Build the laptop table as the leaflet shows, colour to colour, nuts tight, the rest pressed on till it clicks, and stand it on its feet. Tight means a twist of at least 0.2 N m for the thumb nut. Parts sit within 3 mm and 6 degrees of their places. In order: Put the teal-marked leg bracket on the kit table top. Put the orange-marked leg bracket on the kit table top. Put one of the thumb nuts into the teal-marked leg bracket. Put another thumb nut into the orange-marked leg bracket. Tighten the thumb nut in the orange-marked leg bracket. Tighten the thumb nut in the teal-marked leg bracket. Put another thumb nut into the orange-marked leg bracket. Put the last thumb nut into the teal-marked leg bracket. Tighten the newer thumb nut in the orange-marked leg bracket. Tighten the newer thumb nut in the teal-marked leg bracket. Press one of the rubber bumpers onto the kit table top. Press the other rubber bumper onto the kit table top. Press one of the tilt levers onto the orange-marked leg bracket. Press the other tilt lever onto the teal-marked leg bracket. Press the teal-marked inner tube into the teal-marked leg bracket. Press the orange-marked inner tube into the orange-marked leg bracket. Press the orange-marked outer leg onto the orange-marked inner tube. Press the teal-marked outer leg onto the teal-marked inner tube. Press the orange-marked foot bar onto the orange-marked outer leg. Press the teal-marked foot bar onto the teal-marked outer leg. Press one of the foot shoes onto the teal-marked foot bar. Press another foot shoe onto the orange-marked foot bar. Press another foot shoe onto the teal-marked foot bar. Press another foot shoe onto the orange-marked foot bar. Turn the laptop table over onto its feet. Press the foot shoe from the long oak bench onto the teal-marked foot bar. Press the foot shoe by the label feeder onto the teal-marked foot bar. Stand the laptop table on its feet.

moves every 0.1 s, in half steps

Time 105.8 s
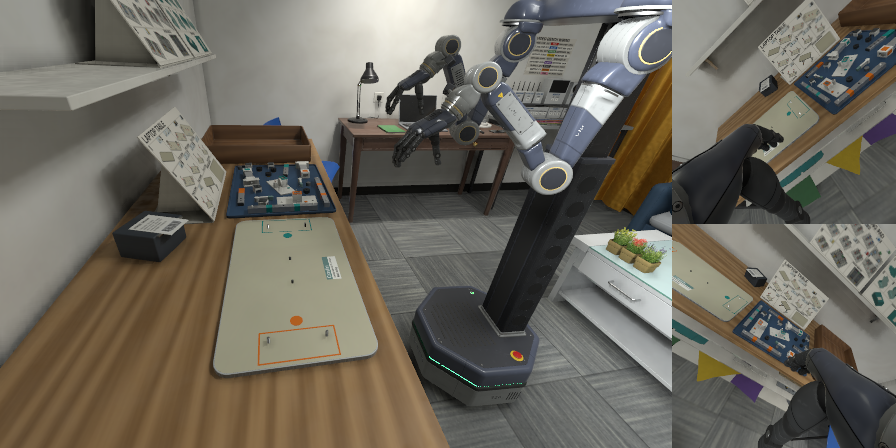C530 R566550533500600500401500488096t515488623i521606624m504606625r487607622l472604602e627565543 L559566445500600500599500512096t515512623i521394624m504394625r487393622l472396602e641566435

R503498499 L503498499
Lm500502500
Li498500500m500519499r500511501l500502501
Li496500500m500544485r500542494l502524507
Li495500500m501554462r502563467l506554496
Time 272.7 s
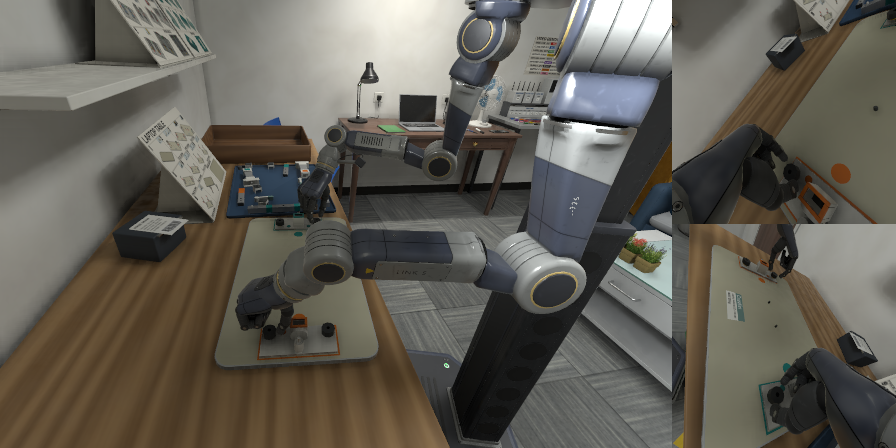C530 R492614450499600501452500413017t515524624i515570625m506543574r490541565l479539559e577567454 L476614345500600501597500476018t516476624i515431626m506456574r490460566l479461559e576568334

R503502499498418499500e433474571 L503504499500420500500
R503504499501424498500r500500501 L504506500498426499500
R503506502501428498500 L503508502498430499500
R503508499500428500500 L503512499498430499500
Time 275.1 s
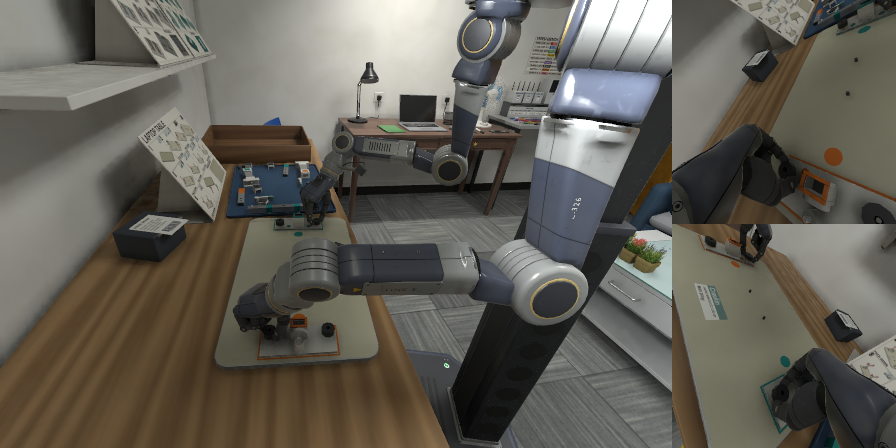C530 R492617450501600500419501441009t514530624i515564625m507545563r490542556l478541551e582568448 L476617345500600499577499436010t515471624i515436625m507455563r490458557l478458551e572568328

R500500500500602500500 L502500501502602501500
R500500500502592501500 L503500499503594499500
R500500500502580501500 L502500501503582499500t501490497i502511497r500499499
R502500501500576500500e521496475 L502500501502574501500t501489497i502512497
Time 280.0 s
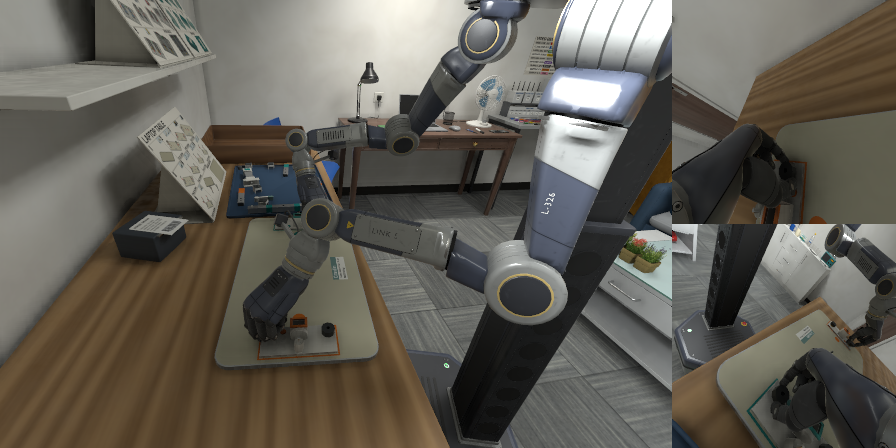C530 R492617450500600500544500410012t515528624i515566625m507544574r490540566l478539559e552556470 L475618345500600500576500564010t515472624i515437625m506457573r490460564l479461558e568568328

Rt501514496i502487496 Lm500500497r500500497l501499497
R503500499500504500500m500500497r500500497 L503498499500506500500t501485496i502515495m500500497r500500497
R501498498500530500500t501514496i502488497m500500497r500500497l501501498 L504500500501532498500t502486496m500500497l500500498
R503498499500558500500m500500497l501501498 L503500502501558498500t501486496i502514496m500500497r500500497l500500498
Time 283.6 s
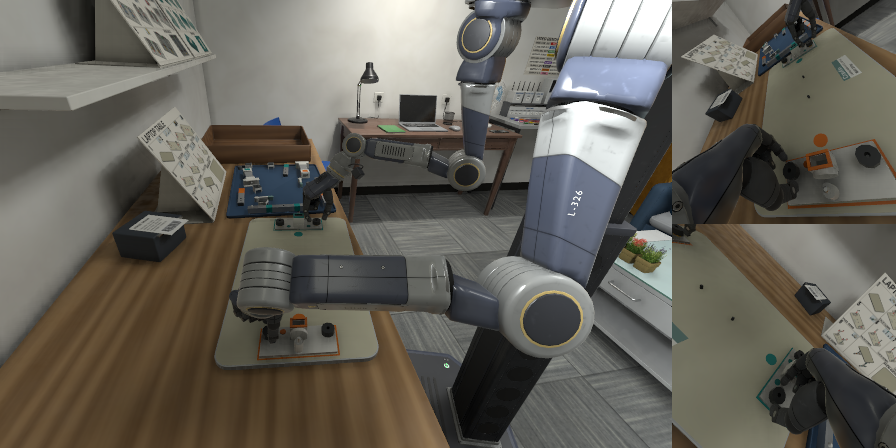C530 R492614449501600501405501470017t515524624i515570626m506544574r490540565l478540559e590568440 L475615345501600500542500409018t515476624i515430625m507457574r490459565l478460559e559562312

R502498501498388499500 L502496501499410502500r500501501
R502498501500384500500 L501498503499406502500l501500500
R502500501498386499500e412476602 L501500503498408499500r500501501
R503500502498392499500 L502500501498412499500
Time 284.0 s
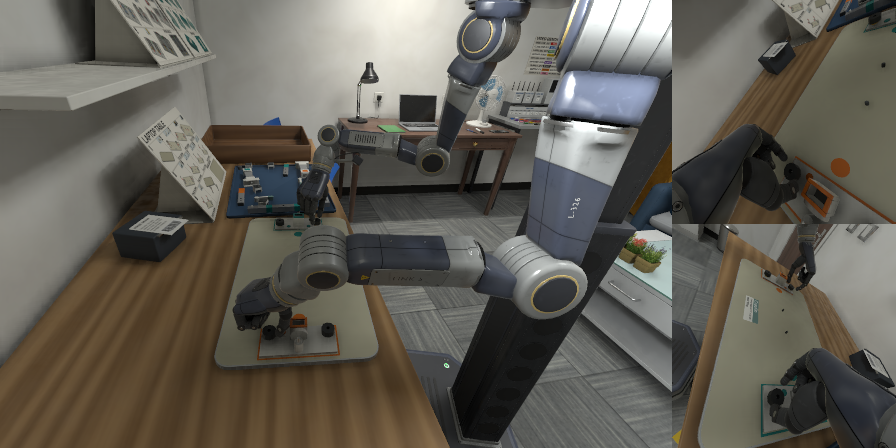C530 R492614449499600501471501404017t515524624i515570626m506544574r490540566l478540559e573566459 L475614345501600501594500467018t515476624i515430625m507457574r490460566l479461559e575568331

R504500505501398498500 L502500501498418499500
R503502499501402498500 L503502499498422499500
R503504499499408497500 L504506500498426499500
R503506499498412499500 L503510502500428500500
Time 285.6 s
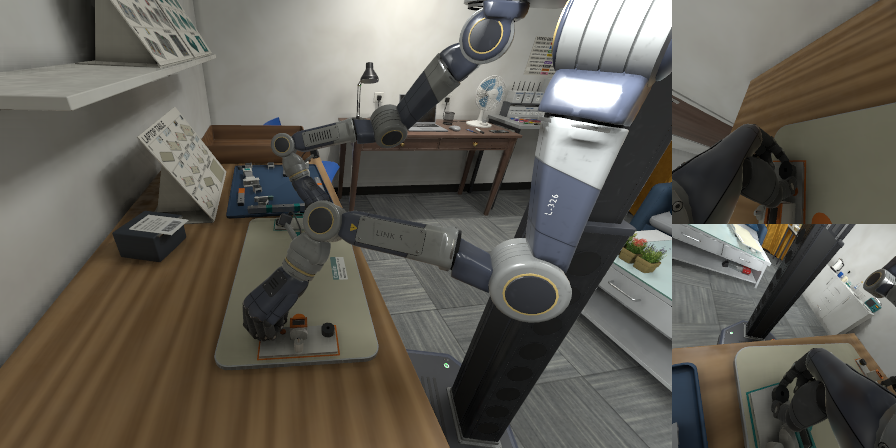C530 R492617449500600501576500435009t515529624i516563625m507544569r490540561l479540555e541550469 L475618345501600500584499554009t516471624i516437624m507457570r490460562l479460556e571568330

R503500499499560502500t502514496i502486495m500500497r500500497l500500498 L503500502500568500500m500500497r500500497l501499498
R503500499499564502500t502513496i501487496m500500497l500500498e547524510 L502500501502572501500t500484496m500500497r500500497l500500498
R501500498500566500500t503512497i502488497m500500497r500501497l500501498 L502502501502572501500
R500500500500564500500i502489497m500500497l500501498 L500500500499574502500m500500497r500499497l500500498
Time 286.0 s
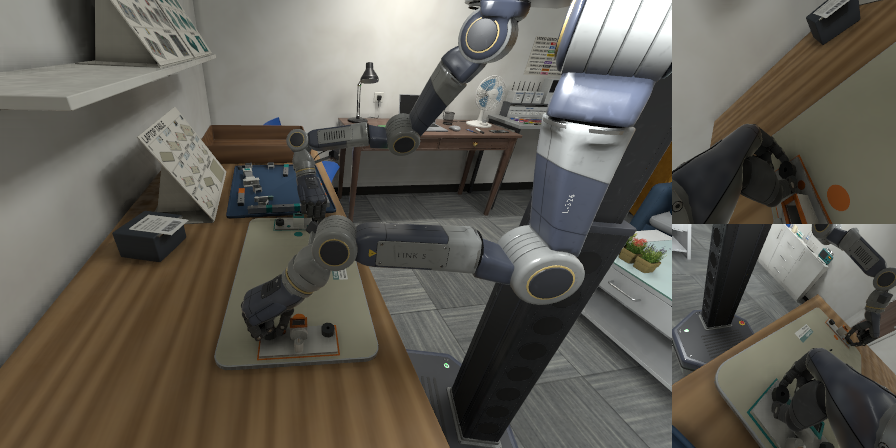C530 R492618449500600500535500406009t514529624i516563625m507544565r490541558l479540553e552555471 L476618345501600500600499502009t516470624i516437625m507457566r490460559l479460553e579568338

R503500499500566500500t503512497 L501500498499576502500
R503500499500574500500t503510497i501490497m500501498r500501499l500501499 L501502498500584500500
R503500499500582500500t503509498i501491498 L503502499500592500500m500499498r500499499l500499499
R501500498502590501500i501492498r500501499 L503502499500602500500e434484397
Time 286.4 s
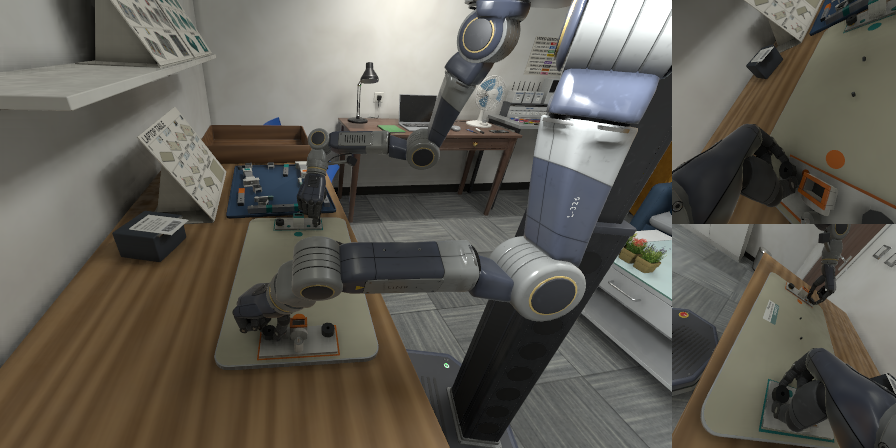C530 R492618450500600500476500403010t514529624i516563626m507545563r490542557l478542551e567563465 L475618345500600499580500440010t516471624i516437625m507456564r490459557l478459552e573568330

R501500498502598501500r499501499 L503502499501612498500
R503500499500602500500t503508498 L504502497501616498500t500484495i501512496m500499499r499498499
R503500499500602500500i500493498 L504502497501616498500
R503500499502600501500t503507499m500500501 L502502497501612498500
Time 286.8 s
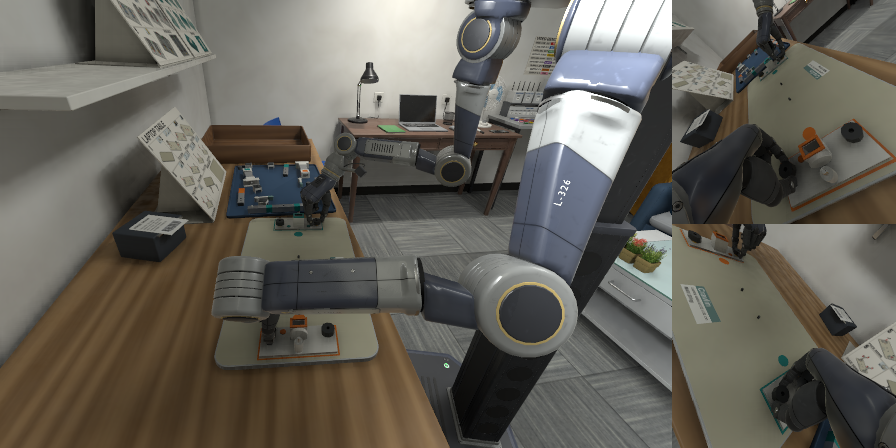C530 R492618450501600500420500440010t514529624i515564626m507545563r490542556l478542551e584568447 L475618345500600500516500401010t516470624i515436625m507455562r490457556l478458551e551558309

R503500499503596499500 L501502498500610500500
R503500499502578501500r500500501 L503502499500610500500t499486496i503515495
R501500498502550501500t503506498i501493498 L503502499498612499500t499487496
R501500498502526501500t501503499i500496499r500501500 L501500498498584499500t499494498i501507498
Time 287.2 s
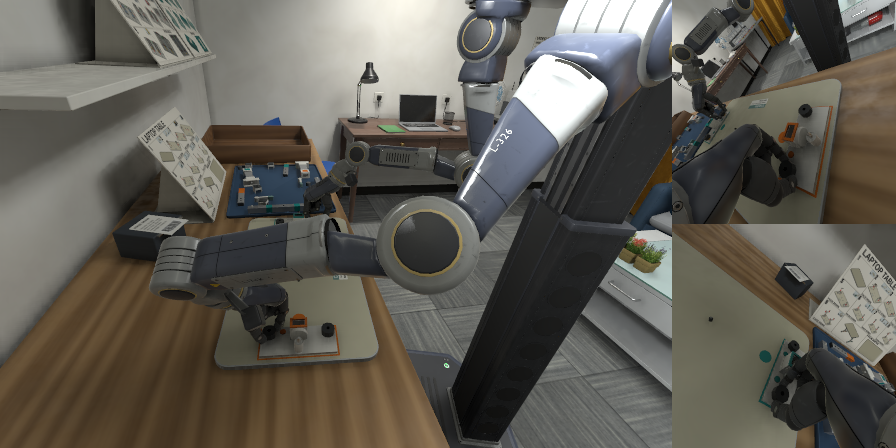C530 R492618450500600500400500497010t515529624i515564625m507545563r490542557l478542551e593568437 L475618345500600501431500428009t517470624i516436625m507455562r489457556l478458551e526545312

Rt499500500i500501500r500500499 L501500498498538499500t501500500i499500500
Rt500499500i500502500 L503500499498510499500t500502500i499498500
Rt500498500i500503500 Lt499503500i500497500
Rt500496500i500504500 Lt499503500
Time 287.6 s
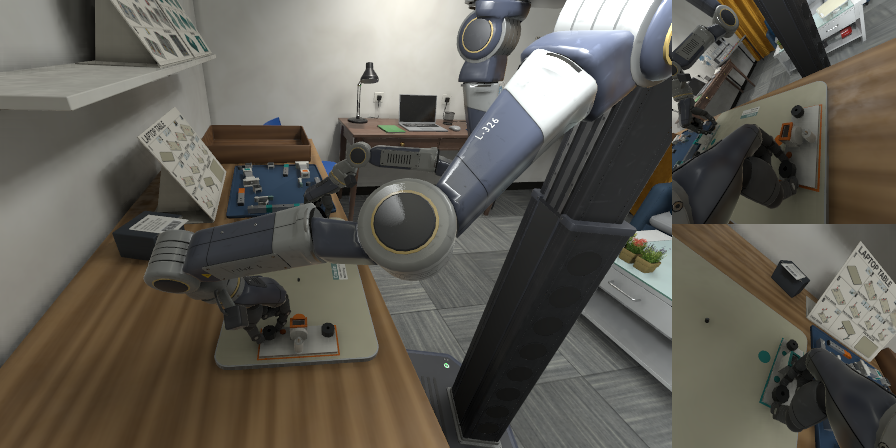C530 R492617450500600500400500498013t515527624i515566625m507545563r490542556l478542551e594567436 L475618345500600501425501434014t517472624i515433625m507455562r489457556l478458551e522542315

Ri500504500 Li500498500
Ri500505500 L503498499
Ri499506500
Li500498501
Ri499505501
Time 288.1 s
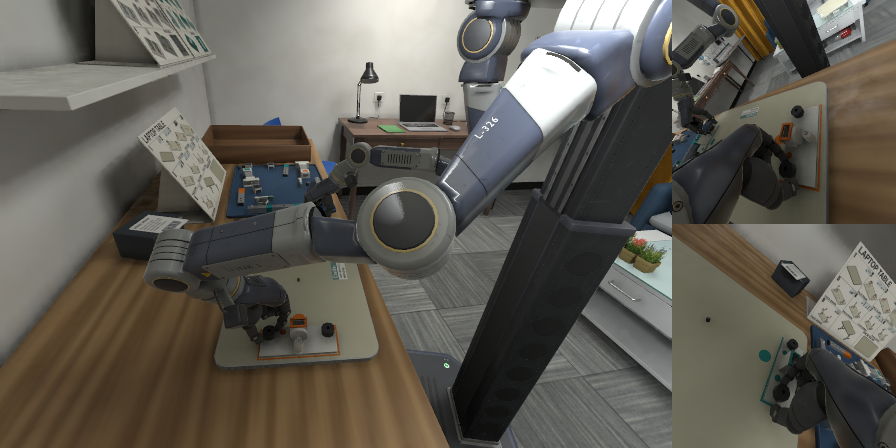C530 R492618450500600500400500498017t514524624i515568625m507545563r490542556l478542551e594567436 L475618345500600500425500434015t517474624i515432625m507455562r489457556l478458551e522542315

R500496500501478498500i500505501 L503496499500472500500i500498500
R500490500499442497500 L503492499500426500500i500497500e564536451
R500486500498418499500 L503488499500396500500t499501500i500499500m500501504r500501502l500501502e597554449
R501484498500408500500 L504484500500388500500t499502500m500501506r500502506l500501503e617562471
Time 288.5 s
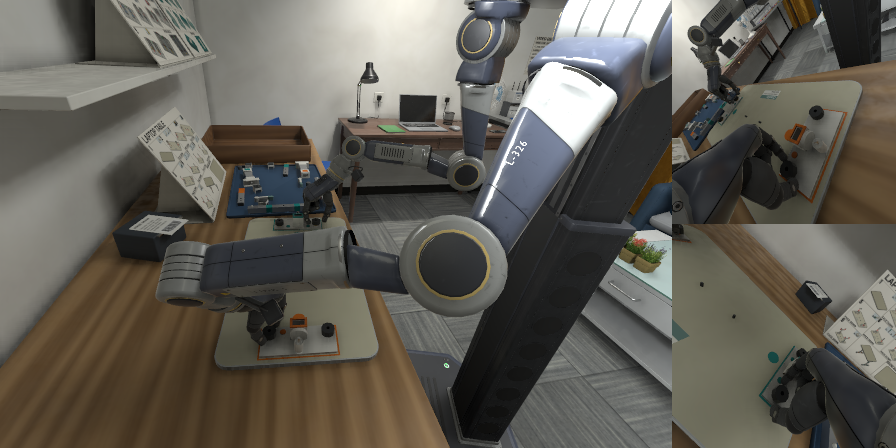C530 R492616449501600500407501462019t515524624i515572626m507545563r490542556l478542551e589568441 L475616344500600500464500407017t516474624i515430625m507455563r490457556l478459552e535550307

R502486501500406500500i500500499m500500501r500500501l500500501 L503486502500386500500m500500506r500501504
R501494503498408499500i500498499m500499505r500499504l500500503e435490585 L503494504500384500500m499500506r501503504l501501505
R501498503498408499500i500497500m500498507l500499503 L500498504499384502500m499501505r501502504
R503500504498408499500m500499507r500499506l501498505 L500498504499386502500l501501504
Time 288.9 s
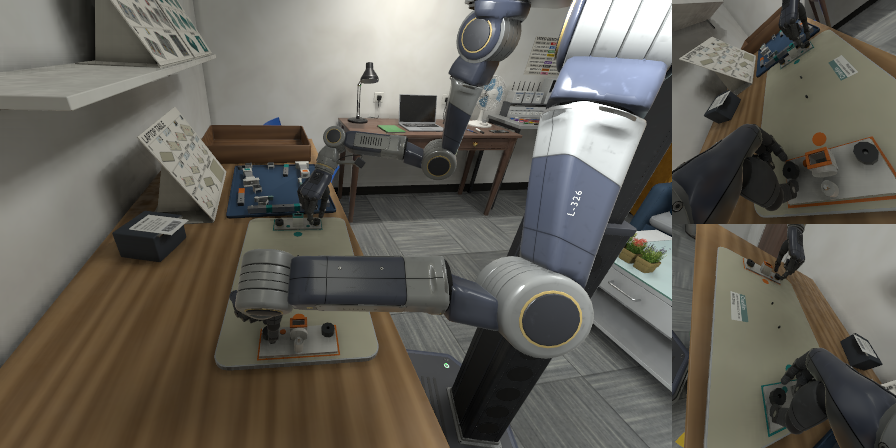C530 R492615449500600501454501411018t514524624i515571625m507544568r490541559l478541554e575567458 L475615344500600500550500414018t516476624i515430625m506456571r490461563l478460557e562564314

R502498501497412501500m500500505l501499503 L501498503500390500500t499501500m500500502r500500502
R502498501497418501500r500499505l500500503 L502498501498396499500m500500502r500499501
R502498501500424500500m499500502r500500502l500500502 L503500499498404499500r499499501
R502500501500434500500r500500502 L503504499498416499500r499499501
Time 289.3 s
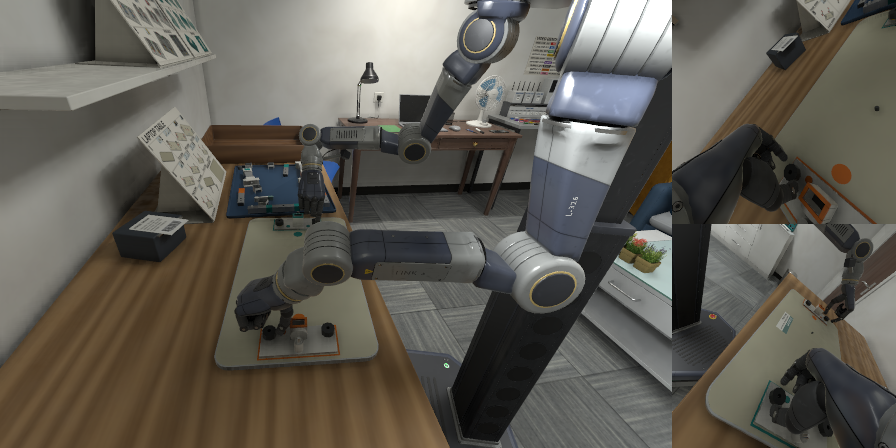C530 R492615450500600501517501401018t514524624i515570626m506543573r490540565l478540558e559559469 L475614345500600501597500477018t515476624i515430625m506457574r490460565l479461559e577568336

R501504498500442500500 L502506501498426499500r500500501
R501504498500444500500l501500501 L503508502498430499500r500500501
R502506501500444500500 L503512502498430499500
R503508499500444500500l500499501 L503514502498428499500
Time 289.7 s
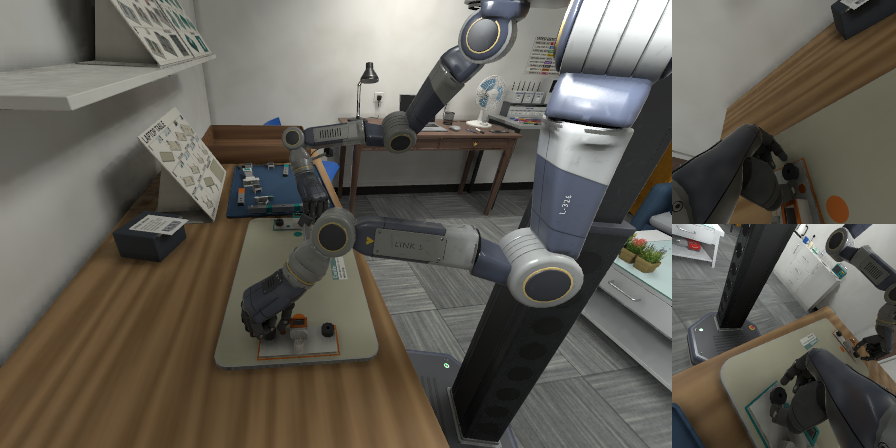C530 R492616450499600500558500419018t514524624i515570626m506543574r490540566l479540559e548553471 L475616345500600501595499533017t515475624i515430625m506457574r490460566l479461559e577568336

R501510498500444500500l500499501 L504514500498428499500t500501501
R500506500500462500500 L503506499497450501500
R502500501500486500500 L501500498499480502500
L503500499t501500500
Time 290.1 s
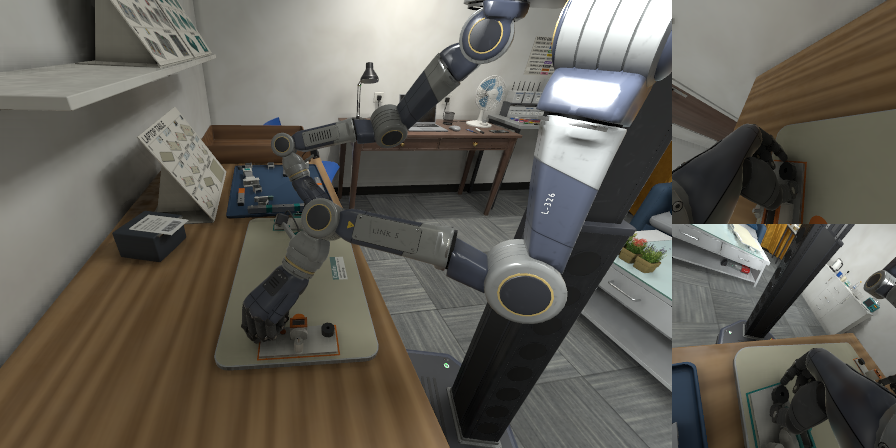C530 R492617449500600500579500438018t514524624i515570626m506543574r490540566l478539560e541550469 L475617345499600500577500564019t514477625i515430625m506457574r490460566l479461559e569568329

hold
hold
hold
R501500498503488499500 L503500499500490500500
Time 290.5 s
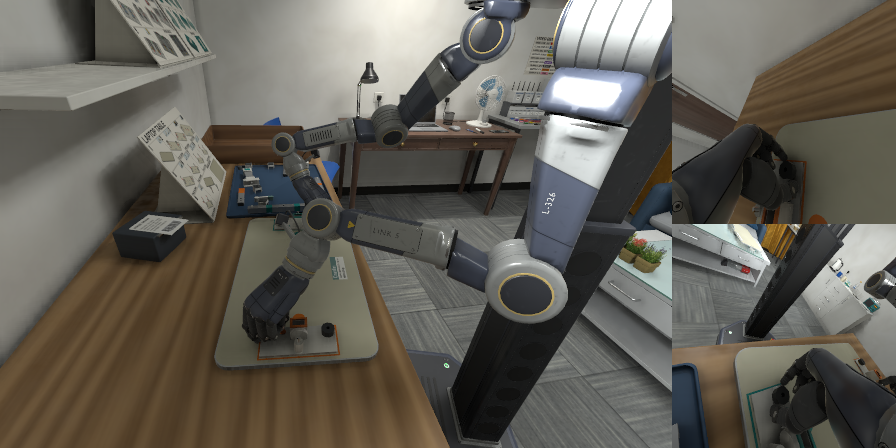C530 R492617450500600500579500438018t514524624i515570626m506543574r490540566l478539560e542550469 L475618345500600500577500564018t515476625i515430625m506457574r490460566l479461559e569568329

R503500499503478499500t500504500i500494500 L503500499500482500500t500495500i500504500
R503500499500484500500t500505500i500493500 L503500499500488500500t500495500i500505500
Rt500505500 Lt500495500i500505500
Rt500501500i500497499 L503500499500498500500t500498500i500502500
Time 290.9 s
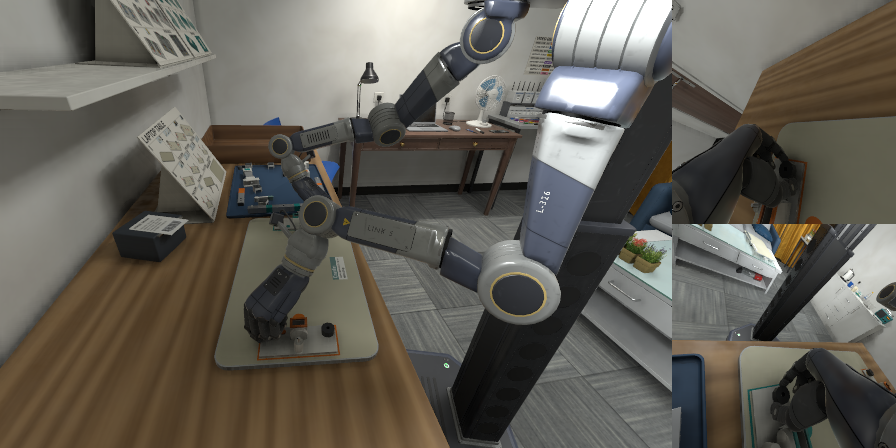C530 R492618450500600500585500447012t515527625i515565626m506543574r490540566l478539560e539548468 L476618345500600500571500571012t515472625i515434626m506457574r490460566l479461559e566567328

Rt501507498i501491497m500500499r500500499l500500498 Lt501493498i501507498m500499499r500500499l500500499
Rt501509497m500500497r500500497l501500497 Lt501487496i502513496m500500497r500500497l500500497
R503498499500506500500t502512497i502489497 L501500498500506500500t501483495i502517495m500500497l501500497
R503498499500536500500t501516496i502486496m500500497r500500497l501501497 L503500499501534498500t501485495m500500497r500500497
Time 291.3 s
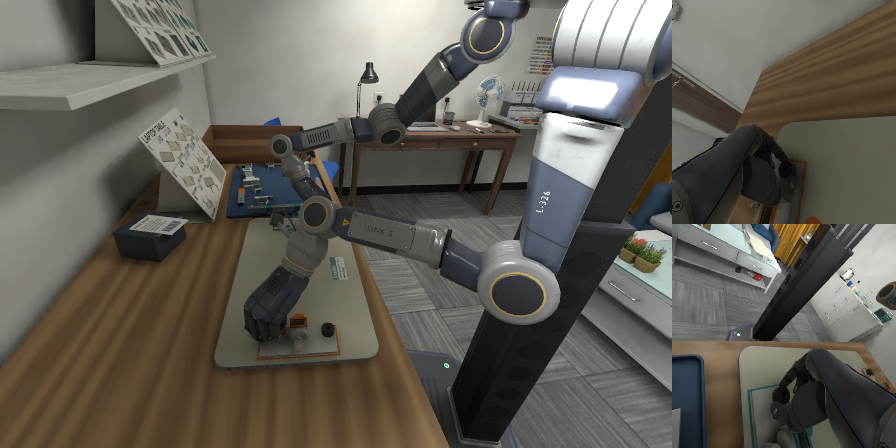C530 R492618450500600501584500445010t515528624i515563625m506543571r490540564l479539557e540549469 L476618345500600500572500570009t515470624i516436625m506457571r490460563l479461557e566567328

R504498497500566500500t501516495i502485495m500500497r500500497e541522516 L504500500501562498500t501484495m500500497r500500497l501499498
R503498499499578502500t502517495i502485495m500500497l501501498 L503500502500574500500t501484495m500500497l500500498
R503498499499580502500t503514497i502488497m500500497r500500497l500500498 L502500501501574503500m500500497r500500497l500500498
R501498498500578500500t504512497i501490497m500500497l500500498 L503500499501574503500t501486496m500500497l500500498
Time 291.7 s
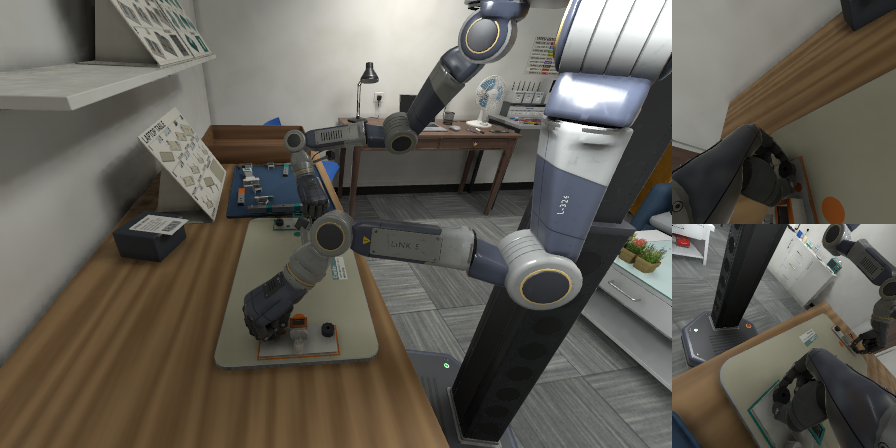C530 R492618450500600500542500409009t512528624i515562625m506544568r490540560l479540554e552556471 L476618345501600500597499525008t516469624i515436625m506457568r490460560l479461554e578568337

R501500498500578500500t505510498i501491498m500500497r500501497l500500498 L503500499500574500500t500486496m500500497r500499497l500499498
R501500498502580501500t505509498i501492498m500500497r500501497l500501498 L502500501500576500500
R502500501502584501500t504507498i501494498m500501498 L503500499502580501500t500487496i502514495m500499498r500499498l500499498
R502500501500592500500i501494498r500501499l500501499 L503500499502586501500i502513496m500499498r500499499
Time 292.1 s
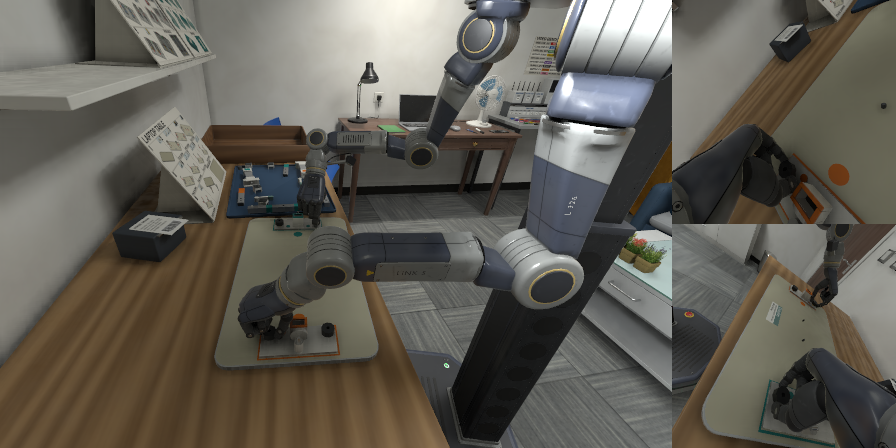C530 R492618449500600500481500402010t514528624i515563626m506544564r490541557l478541552e568564463 L476618345501600500595499468009t515469624i515436625m506456565r490459558l478459552e576568335

R503500499500604500500t503506499l500501500 L502500501500598500500t500488497r500499499l500499499e440488410
R503500499502612501500t503508498i501490497 L502500501500606500500t500486496i502514496m500499499
R502500501503614499500t503513497i502485496r499501500 L503500499502608501500t501485495i503515495r499499499
R502500501503606499500t503514496i502483495 L503500499502600501500
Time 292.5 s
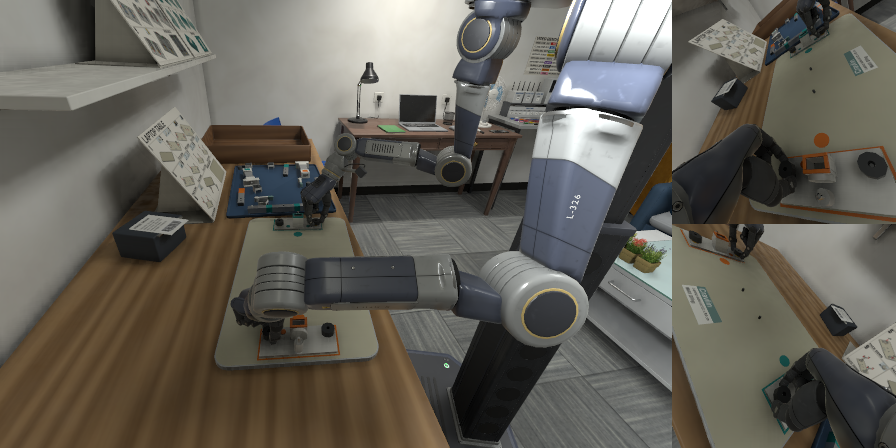C530 R492618449501600500420500440009t515530624i515564625m506544564r490542557l478542552e586568444 L476618345500600499553499415009t515470624i515436625m506455563r490458557l478458551e560563315

R503500502502592501500i502484495r500501499l500500499 L503500499501586498500t500486496r500499499
R503500502502582501500t502511497i502485495m500501499e535494458 L503500502501578498500
R503502502501578498500t502509498i502487496 L503500502500562500500
R503500502501576498500t501508498i502488497 L503500499500542500500
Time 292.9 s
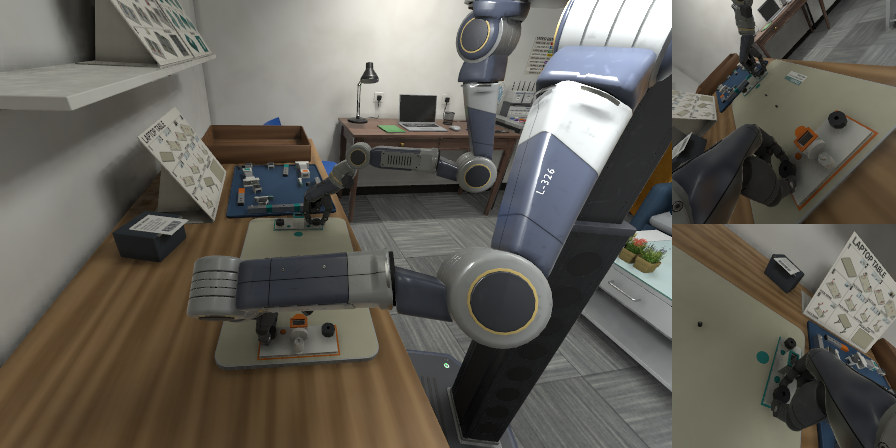C530 R492618449501600499401501514009t516530624i515564625m506545563r490543556l478542551e594567434 L475618345500600500487500401009t515469624i516436625m506455563r490457556l478458551e542555308

R504500500502562501500t500505499i501493498 L503498499500526500500t500491498i501510498
R502500501502532501500t500501500i500499500 L502498501500512500500t500499500i500502500
Rt500499500i499501500 Lt500502500i500499500
Rt500498500i499503500 Lt500503500i500498500
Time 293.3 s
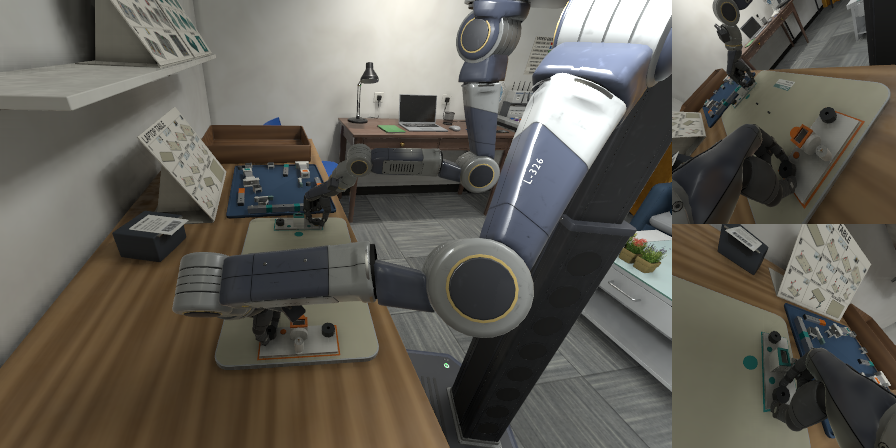C530 R492618449500600500409500541012t516528624i515565626m506545563r490543556l478542551e595567435 L476618345500600501475501403011t515471624i516434626m506455563r490457556l478458551e538552308

R503500499500500500500t500497500i500504500 L502500501t500503500i500497500
hold
Ri500503500
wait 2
Ri500501500
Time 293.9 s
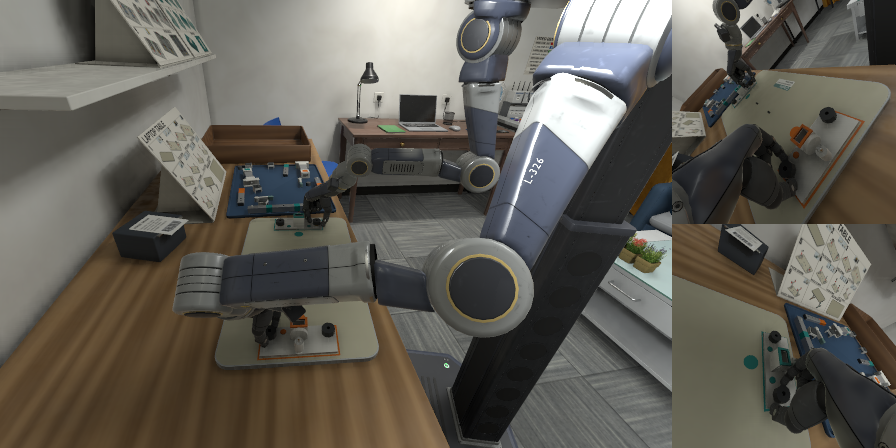C530 R492618449500600500409500541016t516526624i515569626m506545563r490543556l478542551e595567435 L476618345500600500475501403015t515473624i516432625m506455563r490457556l478458551e538552308

R502496501500488500500 L502496501499494502500i501499500
R502488501500460500500 L502488501499474502500i501499499e527512492
R502482501500436500500 L504482500500458500500t500502500i500500499m500501504r500500503l501502502e543518492
R502480501500426500500 L504480500500452500500i499500500m500501506r500501504l501503503e550524500
